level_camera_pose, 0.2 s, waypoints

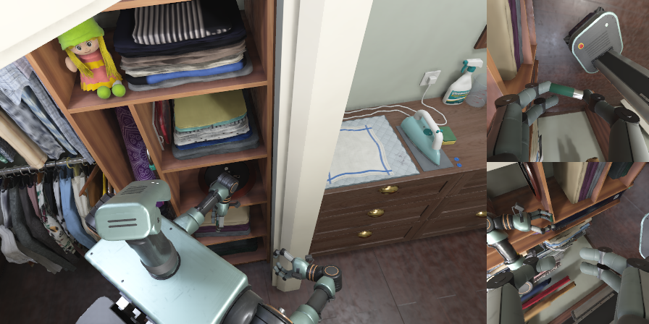R 51 1259 485, -84 33 42, 12 88 -46, 32, tips 0 -25 130, 12 24 131, -12 24 131. L -191 1295 669, -28 91 -31, 24 -24 -94, 39, tips 0 30 145, 12 -32 147, -12 -22 145. Camera 2131, -4 79 62, 100 6 0
R513815371416533542512588454032t500500500i500500500m500500500 L452824417472591469524476406039t500500500i500500500m500500500

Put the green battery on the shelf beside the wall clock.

R513815371416533542512588454033t500500501 L442822426455587478528491405024t500491498i500511498
